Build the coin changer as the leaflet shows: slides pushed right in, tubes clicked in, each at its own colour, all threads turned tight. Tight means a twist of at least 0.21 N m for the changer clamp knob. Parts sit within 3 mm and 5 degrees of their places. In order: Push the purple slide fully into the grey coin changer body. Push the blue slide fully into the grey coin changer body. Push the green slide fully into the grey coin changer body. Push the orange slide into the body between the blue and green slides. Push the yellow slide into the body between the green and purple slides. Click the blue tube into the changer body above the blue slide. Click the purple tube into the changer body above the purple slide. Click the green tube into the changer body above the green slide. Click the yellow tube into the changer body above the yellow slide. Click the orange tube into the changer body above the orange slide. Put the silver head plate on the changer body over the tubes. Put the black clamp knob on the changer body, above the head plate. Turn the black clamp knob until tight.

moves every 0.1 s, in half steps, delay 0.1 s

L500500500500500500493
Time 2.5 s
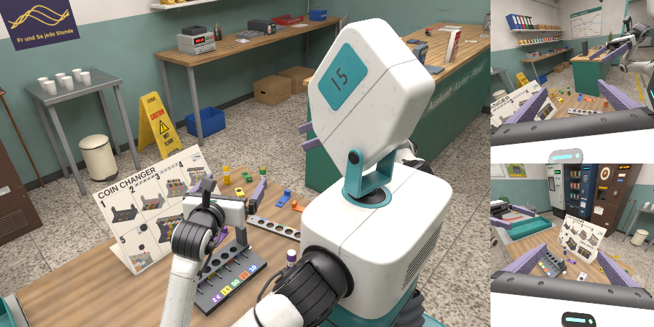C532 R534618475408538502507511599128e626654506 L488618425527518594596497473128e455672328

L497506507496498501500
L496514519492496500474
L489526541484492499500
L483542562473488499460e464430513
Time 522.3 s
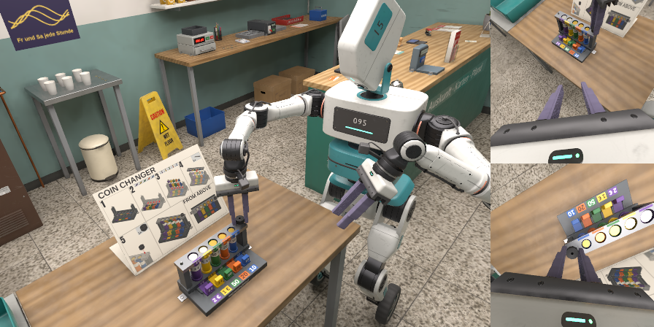C532 R484683459500600500400500493029e502623532 L554659428442582499499501600045e658640424

R498498500500604500500
R498498500500604500500
R498498500500606502500
R498498500500606502500
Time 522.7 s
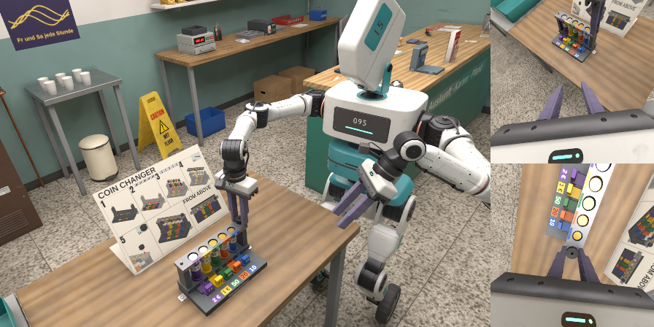C532 R484683459500600500425500566029e502623531 L554659428442582499499501600045e658640424

R498498500500604502500
R498498500500604502500
R498498500500604502500
R498498500500604500500
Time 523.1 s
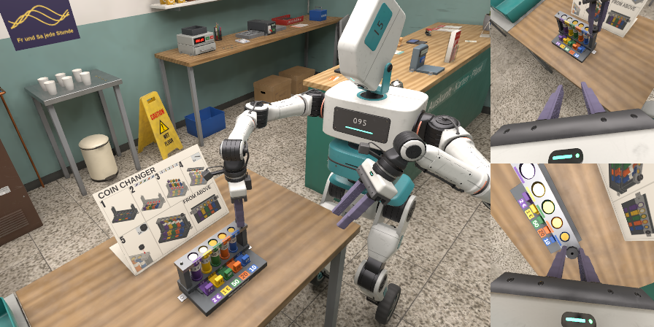C532 R484683459500600500496500600029e502622531 L554659428442582499499501600045e658640424

R498498500500606500500
R498498500500606500500
R498498500502604500500
R498498500502600500500
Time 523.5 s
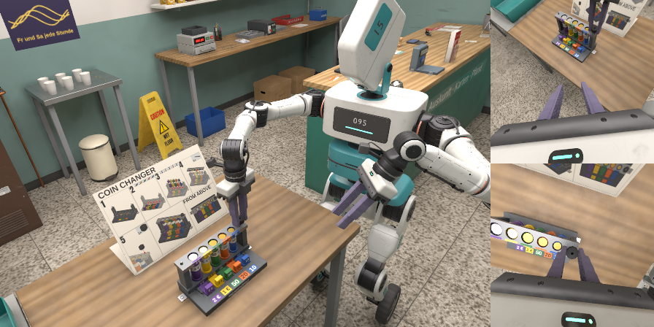C532 R484683459500600500569500573029e502622532 L554659428442582499499501600045e658640424

R498498500500584502500e502490500
R498498500500560500500
R498498500500532500500
hold
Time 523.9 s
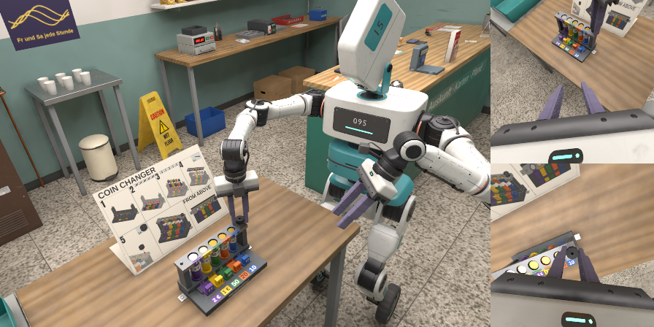C532 R484683459500600500598500519029e502621532 L554659428442582499499501600045e658640424

hold
R498498500500500500510
R498498500500500500508
hold
hold
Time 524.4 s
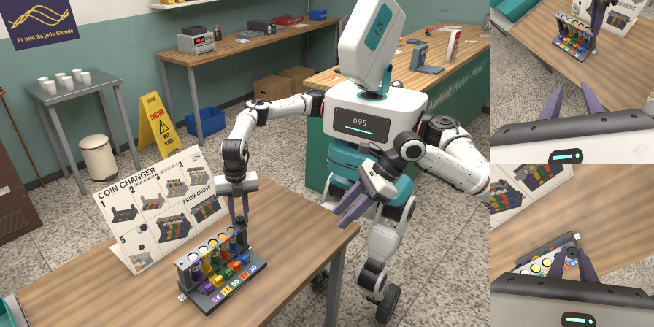C532 R484683459500600500599500514029e502621532 L554659428442582499499501600045e658640424

hold
hold
R502500500500494500500
R502500500500466500500
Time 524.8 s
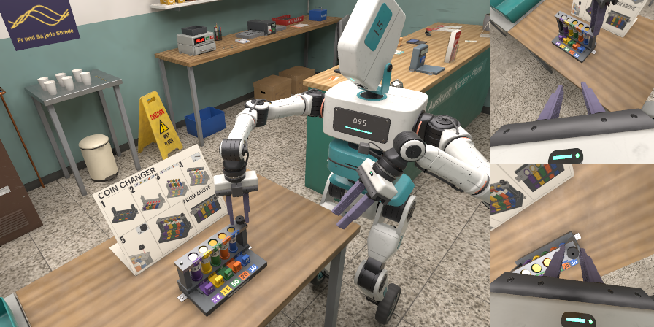C532 R484683459500600500599500514037e502621532 L554659428442582499499501600045e658640424

R500500500500434500500
R500500500500414500500
R500500500500402500500
R500500500500396500500
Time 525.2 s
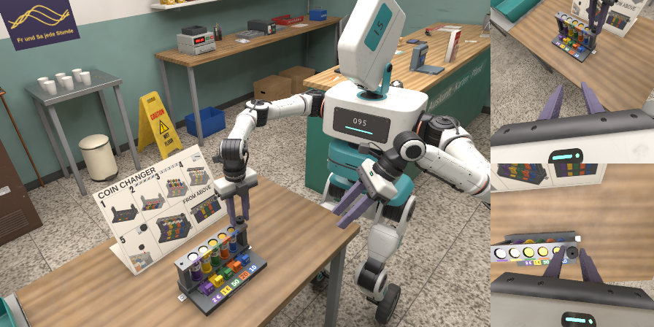C532 R484683459500600500578500562037e502621532 L554659428442582499499501600045e658640424

R500500500500396500500
R500500500500396500500
R500500500500396500500
R500500500500396500500
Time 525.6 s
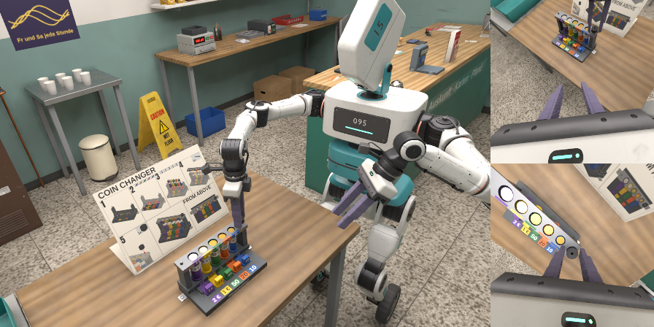C532 R484683459500600500510500599037e502622531 L554659428442582499499501600045e658640424

R500502500500398500500
R500502500498398500500
R500500500498396500500
R500498500500396500500
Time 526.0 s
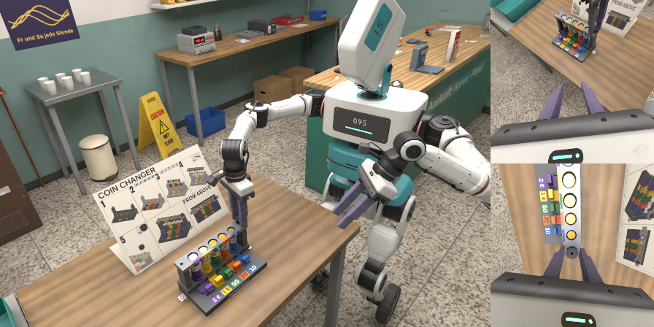C532 R484683459500600500437500577037e502623531 L554659428442582499499501600045e658640424

R500500500500396500500
R500500500500396500500
R500500500500396500500
R500500500500396500500
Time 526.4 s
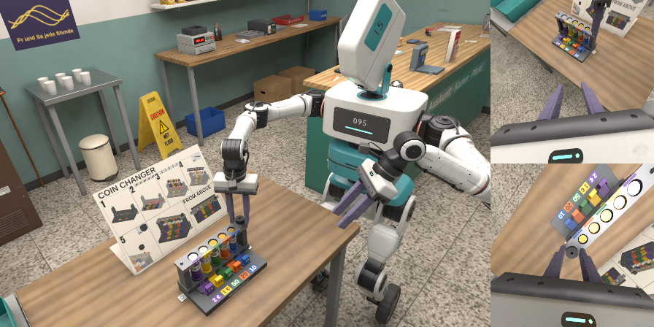C532 R484683459500600500400500509037e502623531 L554659428442582499499501600045e658640424

R500500500500396500500
R500500500500398500500
R500500500500398500500
R500500500500396500500
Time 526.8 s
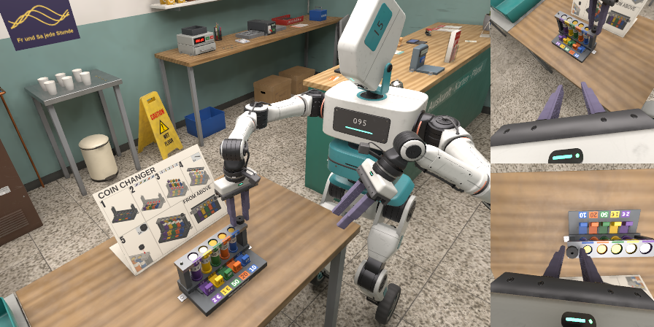C532 R484683459500600500424500435037e502623531 L554659428442582499499501600045e658640424

R500500500500396500500
R500500500500396500500
R500500500500396500500
R500500500500396500500
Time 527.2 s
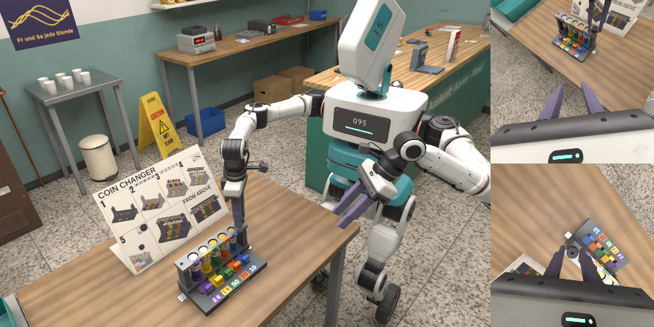C532 R484683459500600500493500400037e502624532 L554659428442582499499501600045e658640424

R500500500502396500500
R500500500502396500500
R500500500500400500500
R500500500500420500500
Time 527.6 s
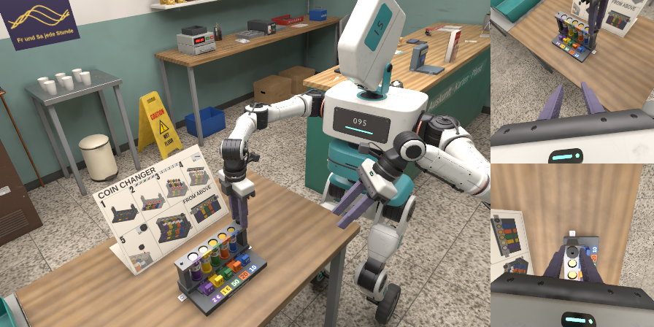C532 R484683459500600500566500425037e502624531 L554659428442582499499501600045e658640424

R500500500500442500500
R500500500500468500500
hold
hold
